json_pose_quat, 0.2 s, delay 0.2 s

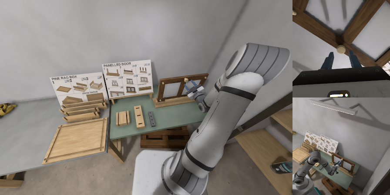R 609 -139 288, 97 24 -1, -19 74 -64, 45. Base. Camera 3 154 766, 68 4 -73, 6 -100 0
{"arm": {"position": [0.609, -0.139, 0.288], "rotation": [0.687, -0.322, 0.632, -0.157], "gripper": 0.045}, "base": [0.000, 0.000, 0.000]}

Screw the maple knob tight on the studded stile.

{"arm": {"position": [0.583, -0.145, 0.288], "rotation": [0.679, -0.357, 0.611, -0.195]}}
